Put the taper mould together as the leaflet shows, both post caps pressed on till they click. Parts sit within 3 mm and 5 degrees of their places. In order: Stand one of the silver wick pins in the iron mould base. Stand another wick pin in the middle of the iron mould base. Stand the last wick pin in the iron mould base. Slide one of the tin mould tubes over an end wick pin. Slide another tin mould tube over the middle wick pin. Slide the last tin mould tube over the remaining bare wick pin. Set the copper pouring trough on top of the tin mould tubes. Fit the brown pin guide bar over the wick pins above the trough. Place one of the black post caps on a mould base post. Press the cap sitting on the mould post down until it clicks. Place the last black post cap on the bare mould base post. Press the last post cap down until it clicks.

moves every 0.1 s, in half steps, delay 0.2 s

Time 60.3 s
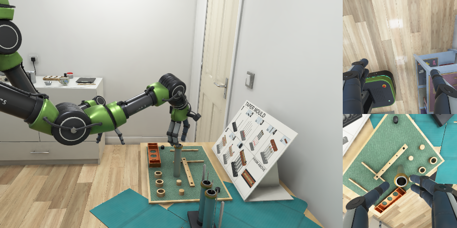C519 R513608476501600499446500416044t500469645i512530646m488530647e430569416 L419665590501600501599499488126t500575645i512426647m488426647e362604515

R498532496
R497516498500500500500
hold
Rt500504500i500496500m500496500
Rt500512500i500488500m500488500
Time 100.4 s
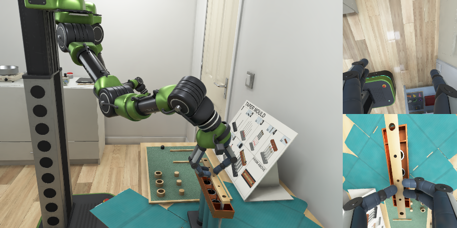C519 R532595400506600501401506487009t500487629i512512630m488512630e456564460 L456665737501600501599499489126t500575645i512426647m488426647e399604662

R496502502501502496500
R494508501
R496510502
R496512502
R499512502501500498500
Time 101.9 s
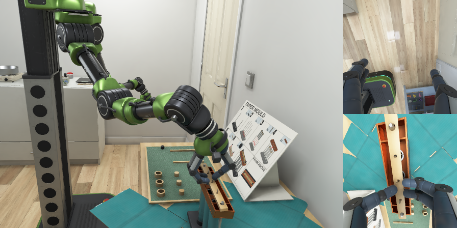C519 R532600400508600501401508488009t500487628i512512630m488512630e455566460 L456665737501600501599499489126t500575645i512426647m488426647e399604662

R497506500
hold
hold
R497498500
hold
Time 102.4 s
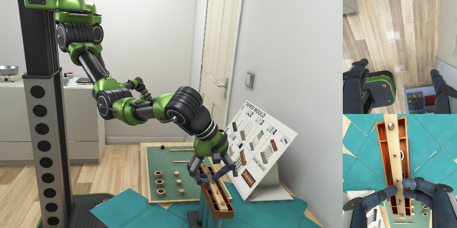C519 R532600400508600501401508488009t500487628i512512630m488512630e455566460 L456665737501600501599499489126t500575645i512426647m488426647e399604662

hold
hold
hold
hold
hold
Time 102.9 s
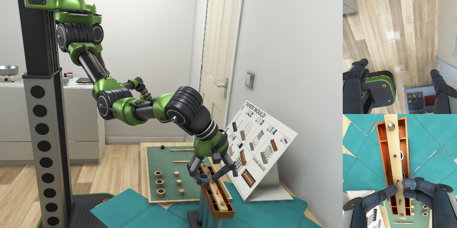C519 R532600400508600501401508488009t500487628i512512630m488512630e454566460 L456665737501600501599499489126t500575645i512426647m488426647e399604662

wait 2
Rt500503499i500498500m500498500
Rt500499500i500501500m500501500
Rt500498500i500502500m500502500
Rt500497500i500504500m500504500
Rt500496500i500505500m500505500
Rt500491500i500508500m500508500
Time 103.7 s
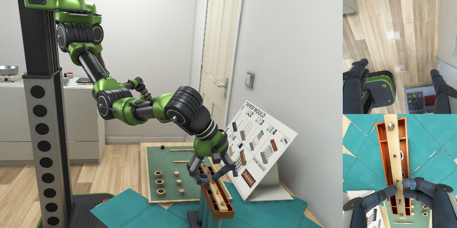C519 R532601400508600501401508488011t500486628i512513630m488513630e454567460 L456665737501600501599499489126t500575645i512426647m488426647e399604662

Rt500491500m500507500
Rt500494500
Rt500498501
Ri500501500
R499488502
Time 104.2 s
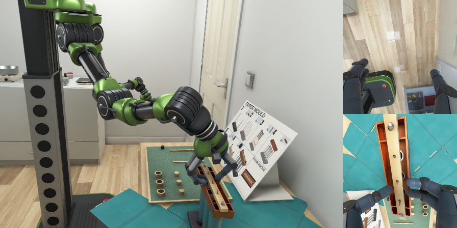C519 R532601400508600501401508488029t500476629i512522630m488522630e454567460 L456665737501600501599499489126t500575645i512426647m488426647e399604662

R498474503i500499500m500499500
R502456514494498501500t500501500
R508444535485494503500t500504498i500497499m500497499
R520450567469490506500t500502499i500499500m500499500
R533466603453484508500t500504498i500498499m500497499
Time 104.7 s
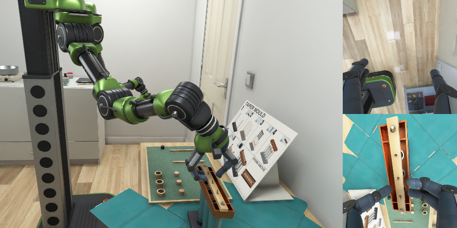C519 R532595402508600499401508486027t500477629i512521630m488521630e455567461 L456665737501600501599499489126t500575645i512426647m488426647e399604662

R542494628441480510500t500499501i500501501m500500501
R544518637437478511500
R541546632440480511500
R536572618446482510500m500501500
R532594605453484508500
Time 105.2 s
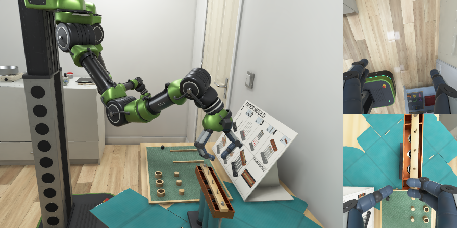C519 R540595423503593464404493474025t500478629i512521631m488520631e458581482 L456665737501600501599499489126t500575645i512426647m488426647e399604662

R529610592457484506500
R527618585459486506500
R525620581461486507500
R523614574465488505500
R520602567468488505500
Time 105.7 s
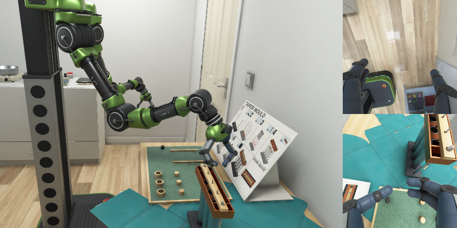C519 R547615441503579439407479469026t500478629i512521631m488521631e453594500 L456665737501600501599499489126t500575645i512426647m488426647e399604662

R516584554475490503500
R512566543480492502500
R508544529486494502500
hold
hold
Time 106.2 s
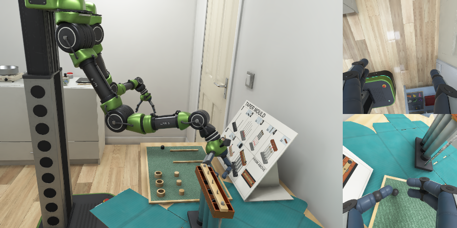C519 R551631451505567426410471467026t500478629i512521631m488521631e449598509 L456665737501600501599499489126t500575645i512426647m488426647e399604662

hold
R498500499
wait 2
R499506494
R499520492
R498534486
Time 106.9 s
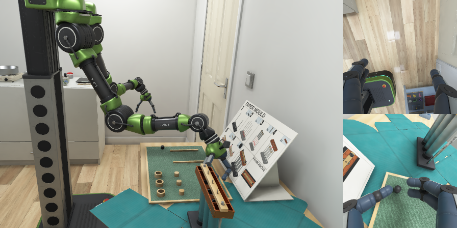C519 R551633452505566425411470467026t500478629i512521631m488521631e449598509 L456665737501600501599499489126t500575645i512426647m488426647e399604662

R499544482
R499546482
R500540484
R499530492
hold
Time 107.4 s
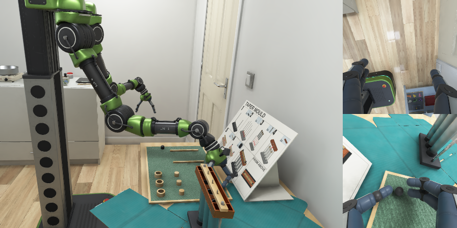C519 R551641449505566425411470467026t500478629i512521631m488521631e449598508 L456665737501600501599499489126t500575645i512426647m488426647e399604662

hold
R497504498503500500500
hold
Ri500499500m500499500
Rt500504501i500495500m500495500
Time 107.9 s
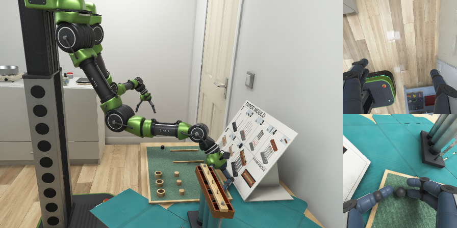C519 R551642448506566425410470467025t500479629i512521631m488521631e449597508 L456665737501600501599499489126t500575645i512426647m488426647e399604662

hold
Rt500504501i500495500m500495500
Rt500504501i500495500m500495500
Rt500505500i500495500m500495500
Rt500505500i500495500m500495500
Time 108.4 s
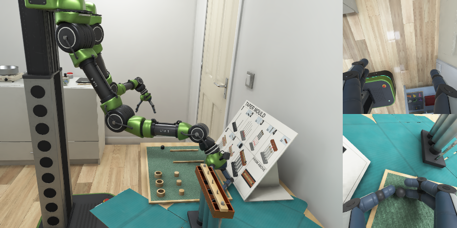C519 R551642448506567426410470467015t500484629i512515631m488516631e449597508 L456665737501600501599499489126t500575645i512426647m488426647e399604662

Rt500499500i500495500m500500499
Ri500495500m500500499
Ri500495500
Ri500495500
Rt500502499i500499499m500498499
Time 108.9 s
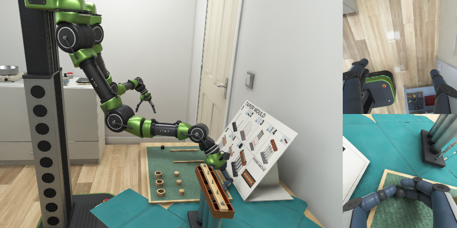C519 R551643448505567426410470467010t500485629i512508631m488515631e449597508 L456665737501600501599499489126t500575645i512426647m488426647e399604662

Rt500505498i500499498m500496498
Rt500507496i500498497m500494497
Rt500505498m500495498
Rt500502500i500500499m500496499
Rt500500501i500501501
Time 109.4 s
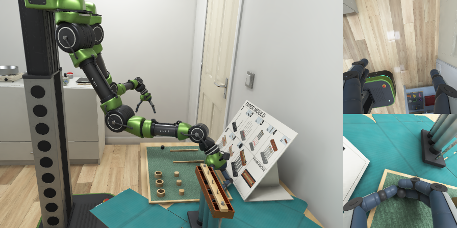C519 R551643448505567426410470467005t500488628i512505628m488515630e449597508 L456665737501600501599499489126t500575645i512426647m488426647e399604662

hold
Ri500501501
Rt500502499
hold
hold
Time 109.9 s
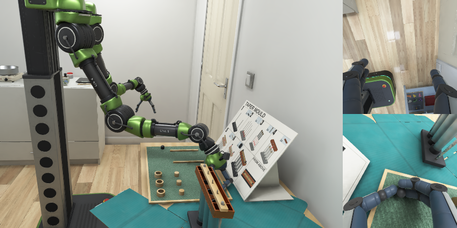C519 R551643448505567426410470467007t500487629i512506629m488515631e449597508 L456665737501600501599499489126t500575645i512426647m488426647e399604662

R498490499
R498472499
R495448493
R490426487
R481410472
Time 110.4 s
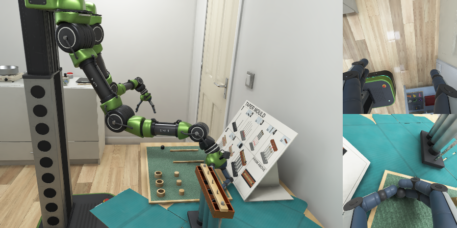C519 R551639448505567426411470467007t500487629i512506629m488515631e449598508 L456665737501600501599499489126t500575645i512426647m488426647e399604662

R472396455
R466388443
R463384435
R461382430
R459382429499500502500
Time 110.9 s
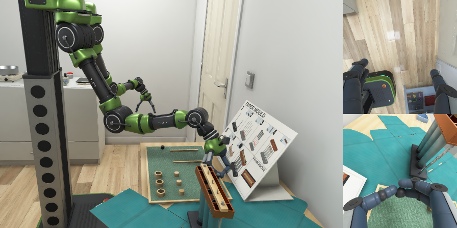C519 R546620440506567426410471467007t500487629i512506629m488515631e448597504 L456665737501600501599499489126t500575645i512426647m488426647e399604662

R459382429
R460382428
R461390418
R465402406
R473424389
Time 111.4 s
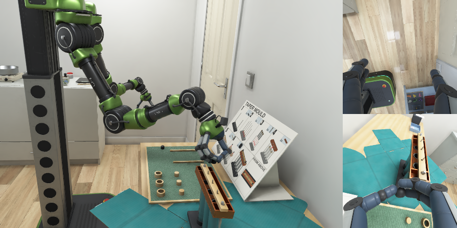C519 R538595424506567426411470466007t500487629i512506629m488515631e451594496 L456665737501600501599499489126t500575645i512426647m488426647e399604662

R480448377
R489474366
R496498364
R501514363
R503524367i500499500m500495497
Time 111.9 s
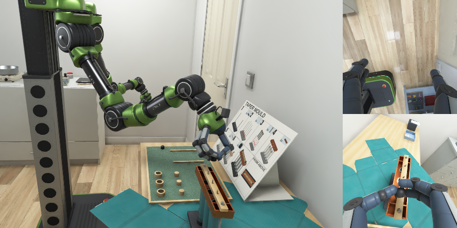C519 R535588400505567426411470467007t500487629i512506629m488515631e455585483 L456665737501600501599499489126t500575645i512426647m488426647e399604662

R504526376t500503499m500494497
R503524390t500504498i500498499
R503520410m500494497
R501516432t500505498i500498499m500493497
R501510457t500505497
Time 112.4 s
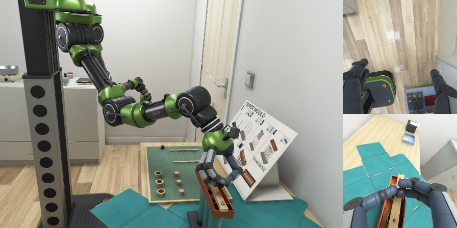C519 R536593379505567426411469467005t500487629i512504629m488515631e457575470 L456665737501600501599499489126t500575645i512426647m488426647e399604662

R499504476
Rt500503499i500501500m500494497
Rt500500501i500502502m500495498
hold
Rt500501500i500501501
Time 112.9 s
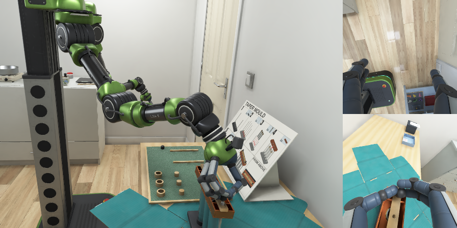C519 R536594373505567426411470467005t500487629i512504629m488515631e457571467 L456665737501600501599499489126t500575645i512426647m488426647e399604662

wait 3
R498498503
hold
hold
R498498503
hold
hold
Rt500503498
hold
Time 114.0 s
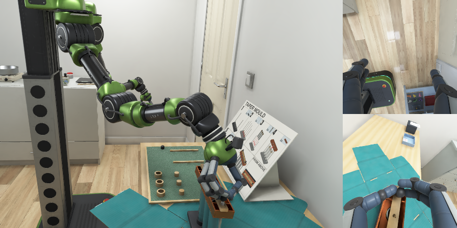C519 R536594373505567426411470467006t500486630i512505630m488515631e457571467 L456665737501600501599499489126t500575645i512426647m488426647e399604662

R497502500
R496506499
R496510499
R496510499
R497510500
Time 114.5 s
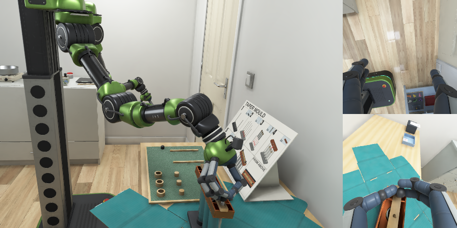C519 R536595373505567426411470467006t500487629i512505630m488515631e457572467 L456665737501600501599499489126t500575645i512426647m488426647e399604662

R497510500
R497510500
R497510500
hold
hold
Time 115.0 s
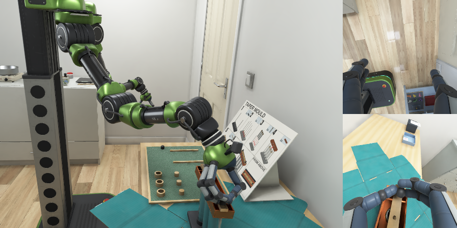C519 R536598373505566425411470467006t500487629i512505630m488515631e457572468 L456665737501600501599499489126t500575645i512426647m488426647e399604662

hold
Rt500504498i500499499
Rt500502499m500498499
Rt500499500i500501500m500500501
Rt500498500i500502501m500502500
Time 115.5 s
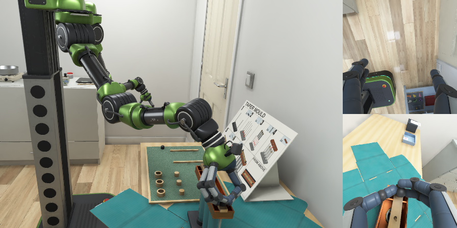C519 R536598373505567426411470467006t500487629i512504629m488515631e457572468 L456665737501600501599499489126t500575645i512426647m488426647e399604662

Rt500497500i500504501m500503500
R499498502500500500500t500496500i500505501m500504500
Rt500492500i500513501m500507500
R499496502t500495500i500512500m500503499
Ri500510500
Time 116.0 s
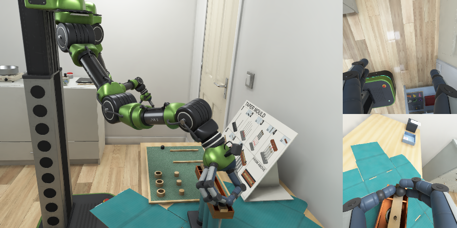C519 R536598373505567426411470467019t500480629i512513630m488520631e457572468 L456665737501600501599499489126t500575645i512426647m488426647e399604662

hold
hold
R497490500
R497476500
R492464501
R483456502
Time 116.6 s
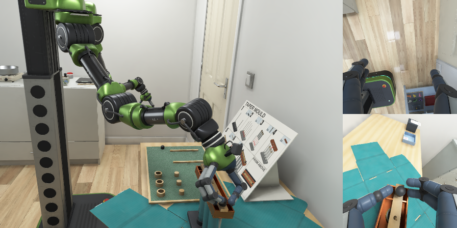C519 R536598373505567426411470467025t500479629i512520630m488521630e457572468 L456665737501600501599499489126t500575645i512426647m488426647e399604662

R474464500
R469478501
R472490500
hold
R489496501
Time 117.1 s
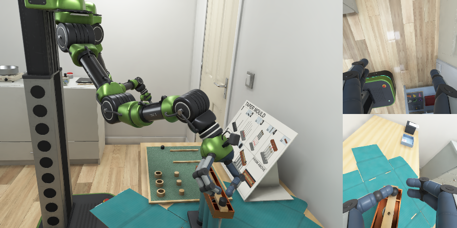C519 R532592373505567426411470467025t500479629i512520630m488521630e455573467 L456665737501600501599499489126t500575645i512426647m488426647e399604662

hold
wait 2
R497498500
R497502500
R498508499
R498510499
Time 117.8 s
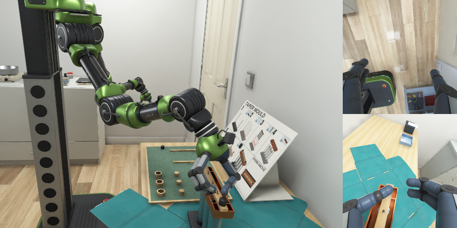C519 R531591373505567426411470467025t500479629i512520630m488521630e454574468 L456665737501600501599499489126t500575645i512426647m488426647e399604662

R497512500
R497512500
R497512500
R497516500
R497518500t500498501
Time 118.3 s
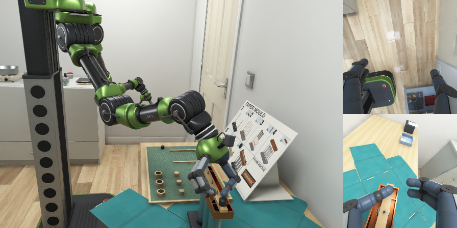C519 R531593373505566425411470467023t500480628i512520630m488521630e454575468 L456665737501600501599499489126t500575645i512426647m488426647e399604662

R497522500t500497502
R496522499
R497522498t500496503
Rt500495503
Rt500494504
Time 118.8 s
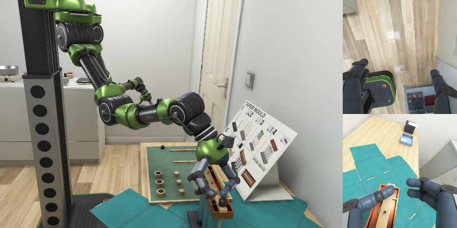C519 R531594373506566425410470467022t500482627i512520630m488521630e454575468 L456665737501600501599499489126t500575645i512426647m488426647e399604662

Rt500493504
hold
Rt500492505
R496516499t500491505
R496500499t500490505
R496482502t500489505i500501500
R496458512t500489505
R492440532
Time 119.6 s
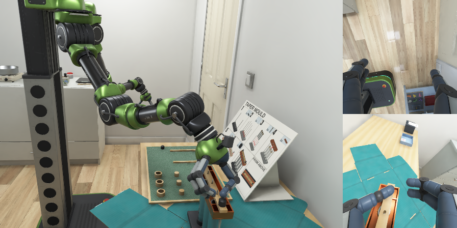C519 R531593373506566425410470467024t500479629i512520630m488521630e454575468 L456665737501600501599499489126t500575645i512426647m488426647e399604662

R484448569500498500500t500499500
R471472604t500506497
R466494629500496500500
R466506639500496500500t500506497
R465510641499496502500t500503499
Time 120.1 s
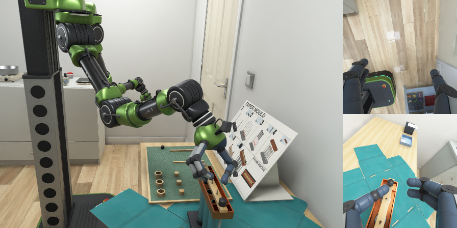C519 R528586387507567426411470465029t500475631i512521630m488521630e452582474 L456665737501600501599499489126t500575645i512426647m488426647e399604662

R465514643500496500500
R464514645500496500500
R462514644502496501500
R462512644
R464514642502496501500
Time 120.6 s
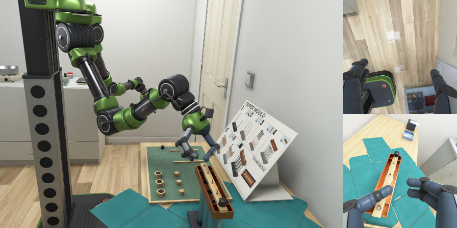C519 R523588412509566426412470463026t500478630i512521630m488521630e444596491 L456665737501600501599499489126t500575645i512426647m488426647e399604662

R465514643500496500500
R465516643500496500500
R465522643
R465528641500496500500
R466536636
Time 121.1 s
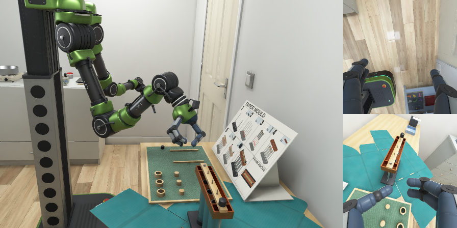C519 R517591440511566426413470460026t500478630i512521630m488521630e435604506 L456665737501600501599499489126t500575645i512426647m488426647e399604662

R467542635500496500500
R467550632502496501500
R468556630502496501500
R468562628502496501500
R468564628500496500500
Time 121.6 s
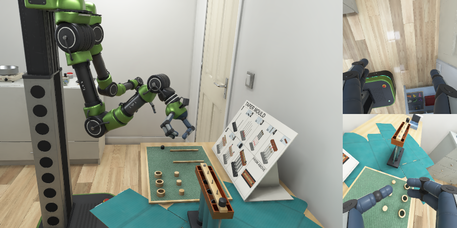C519 R511599467513566426414470458026t500478630i512521630m488521630e420609517 L456665737501600501599499489126t500575645i512426647m488426647e399604662

R466564626500496500500
R469564626500496500500
R469564626500496500500
R469564626501496498500
R469564626501496498500
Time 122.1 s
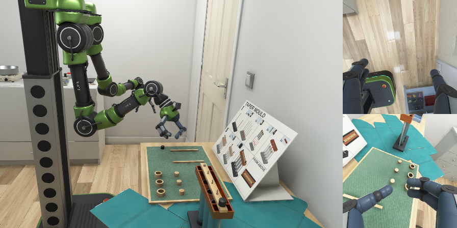C519 R506611493514566426416469456026t500478630i512521630m488521630e406611522 L456665737501600501599499489126t500575645i512426647m488426647e399604662

R467566625503496500500
R468564623502496501500
R469562619502496501500
R473554608500496500500
R475548595
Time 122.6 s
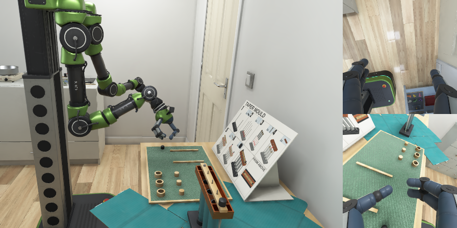C519 R500624518516566427417469454026t500478630i512521630m488521630e401611521 L456665737501600501599499489126t500575645i512426647m488426647e399604662

R480538573501496498500
R485528554
R491516531
hold
R498502503502500501500
